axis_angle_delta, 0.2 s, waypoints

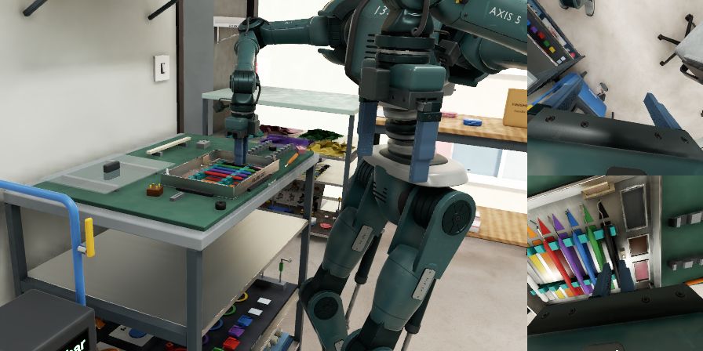R 332 -234 887, 0 0 -100, -69 -72 0, 15. L 360 478 1089, 0 0 -100, 0 100 0, 110. Base. Camera 725 993 1251, -34 -89 -30, -94 34 4

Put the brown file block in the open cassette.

right position: 0.4 0.2 2.8
left position: 0.0 0.0 0.0
base: 0.0 0.0 0.0
